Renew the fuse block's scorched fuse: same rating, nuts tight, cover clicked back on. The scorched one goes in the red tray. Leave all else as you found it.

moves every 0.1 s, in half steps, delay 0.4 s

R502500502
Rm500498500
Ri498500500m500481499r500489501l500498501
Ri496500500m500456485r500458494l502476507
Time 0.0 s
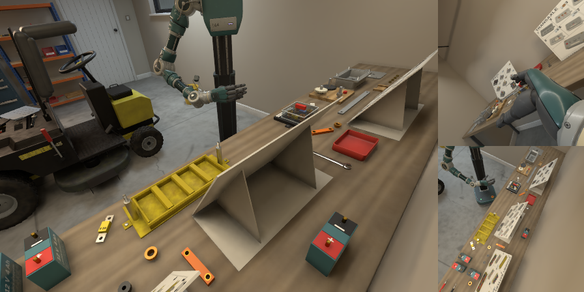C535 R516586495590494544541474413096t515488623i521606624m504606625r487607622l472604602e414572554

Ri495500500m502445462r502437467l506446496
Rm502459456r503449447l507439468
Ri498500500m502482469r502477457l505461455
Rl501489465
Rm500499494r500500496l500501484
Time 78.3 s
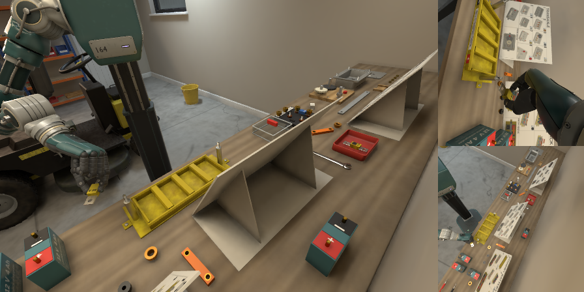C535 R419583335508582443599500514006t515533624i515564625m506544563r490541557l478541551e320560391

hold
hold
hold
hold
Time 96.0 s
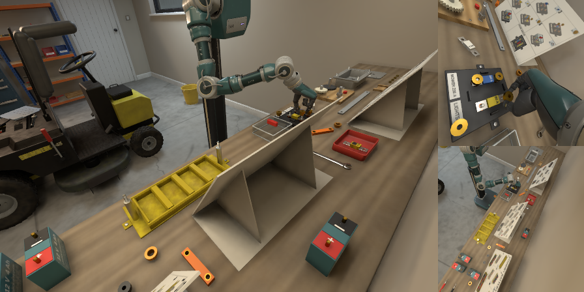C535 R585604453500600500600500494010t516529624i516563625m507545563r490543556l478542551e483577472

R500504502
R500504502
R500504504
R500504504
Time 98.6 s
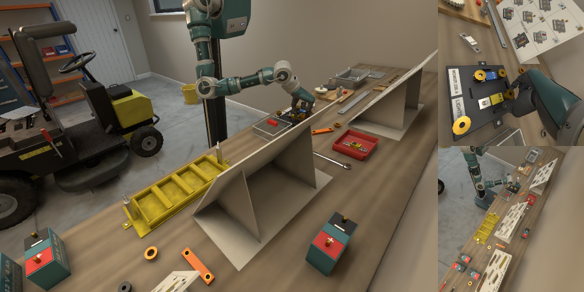C535 R583608453501600500600499495019t516525624i515574627m507545563r490543556l478542551e481577473

R482500535i502487498m500499504r500500502l500500502
R503500544i502492499m500500502r500500502
R518500541i501496500r500500502
R537500522i500501501m500500501l501500501
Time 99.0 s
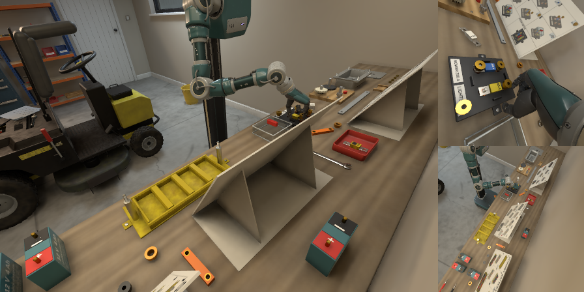C535 R576608450500600500600500494023t515523624i514577625m506544571r490541562l478540556e475577472

R548500505i499504501r500499501
R535498482i499504501r500499501
R510498469i499504501l500499501
R490500463
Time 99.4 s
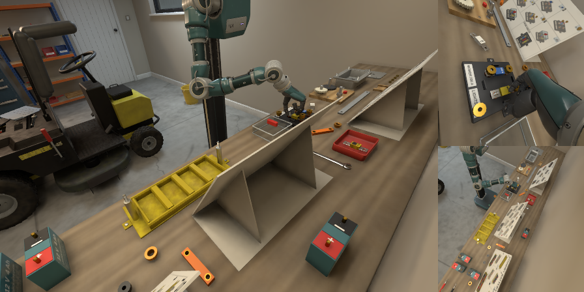C535 R576608458500600500600500494017t515523624i516566624m506544573r490541565l478540558e474579476

R478500467
R465500480
R454500499i500493499
R463500520i501490499
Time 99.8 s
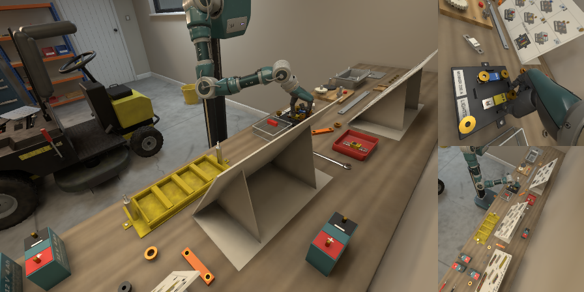C535 R583608454500600500600500495020t515523624i515574626m506543574r490540566l479539559e481578474

R480502535i502489499
R501502544i501492499
R515502543i501497500
R536500526
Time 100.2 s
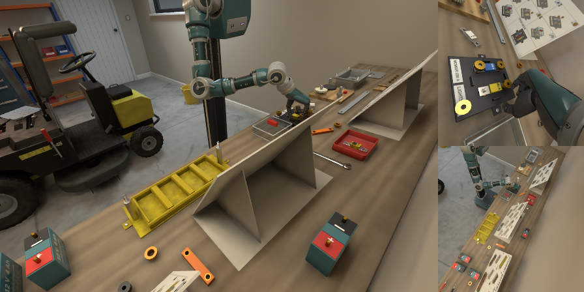C535 R576608450501600499600499494022t515523624i513577626m506543574r490540566l478539560e476577472

R548500505i500502500
R533498482i499504500
R508500468i499505501
R488500463i499504501
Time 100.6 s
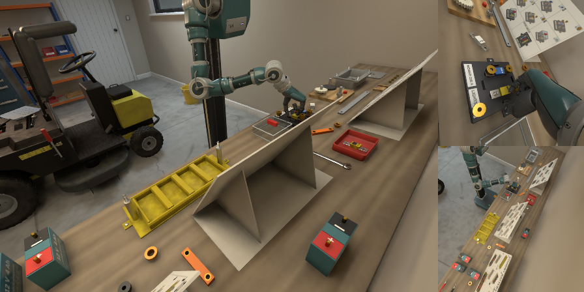C535 R577608458500600500600500494017t515523624i515567625m506543574r490540566l478539560e474578476

R478500465
R465500480
R454500499i500493499
R463500520i501492499
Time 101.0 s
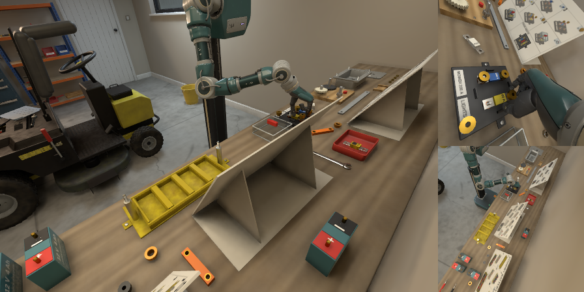C535 R582608453500600500600500495021t515523624i515575626m506543574r490540566l478539560e480577473

R480502535i502489498
R499502546i502492499
R515502547
R536500526
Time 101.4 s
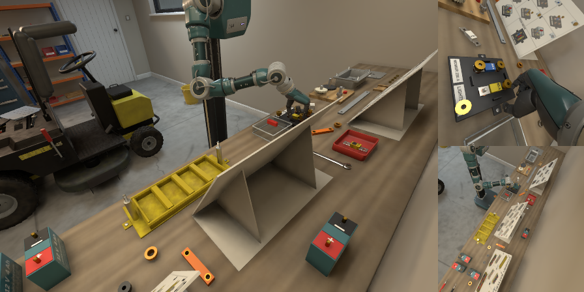C535 R575608450501600499600499494021t515523624i514575626m506543574r490540566l478539560e474577473

R548500503i499503501
R533500482e537498492
R508500468i499504501e513496489
R488498465i499503500
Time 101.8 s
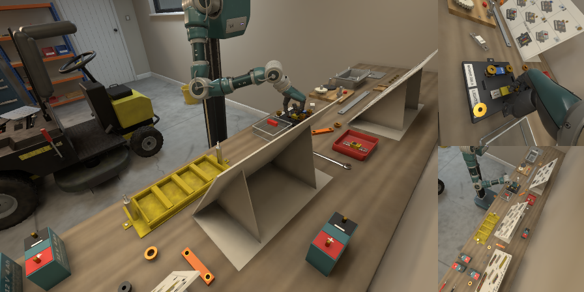C535 R577608458500600500600500494017t515523624i516567625m506543574r490540566l478539560e474578476

R478498465
R465500480i499495499
R456502497i500492499
R463500520i501491499
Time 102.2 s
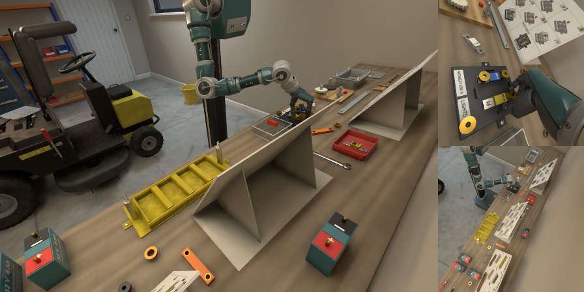C535 R582608453500600500600500495021t515523624i515576626m506543574r490540566l478539560e480578474

R480500535i502490499
R501500546i502492499
R515502545
R536502526
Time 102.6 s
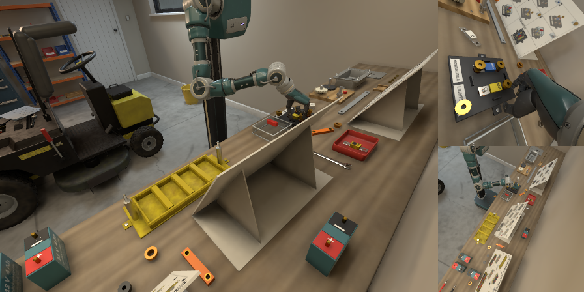C535 R575608450501600499600499494020t515523624i514574626m506543574r490540566l478539560e474578473

R548500505i499503500
R533500482i499504501
R508500470i499504501
R495500476i499503501
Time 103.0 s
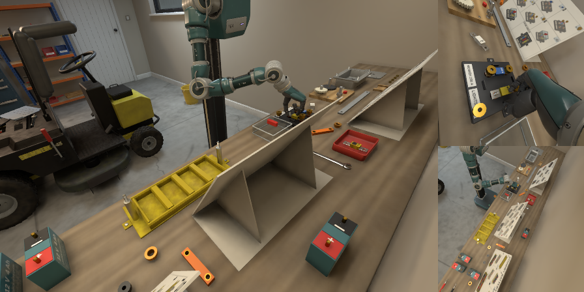C535 R578608458500600500600500494016t515523624i516566624m506543574r490540566l478539560e476579477

hold
hold
Ri500496499
R494500500i500495499
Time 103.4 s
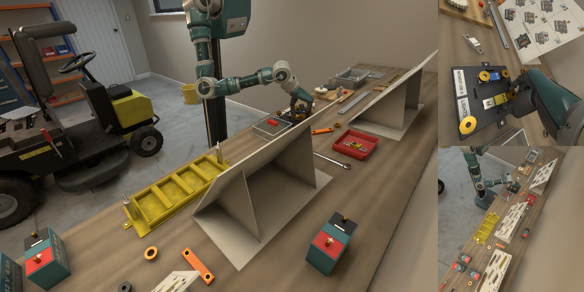C535 R583608454500600500600500495020t515523624i515574626m506543574r490540566l478539560e481578474

R491500491i500494499
R483500481i500493499
R469500482i500491499
R454500493i501490498
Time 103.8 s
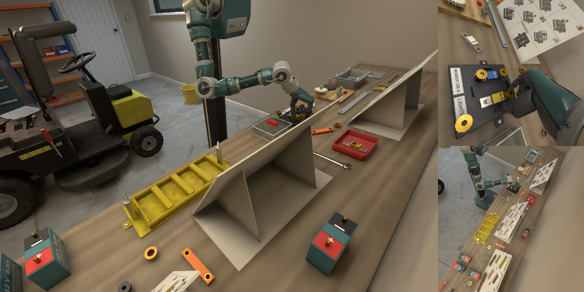C535 R583608453500600500600500495021t515523624i515575626m506543574r490540566l478539560e481578474

R459500516i501488498
R474500532i502488498
R497500542i501495500
R512502541i500503501
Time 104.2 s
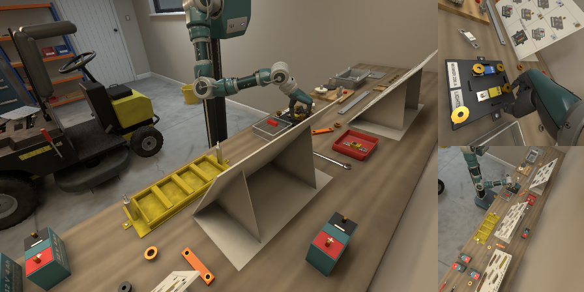C535 R579608450501600499600499494022t515523624i513576626m506543574r490540566l478539560e478577473

R532500528i499505501
R547500511i499506501
R537500486
R514500469i500505501
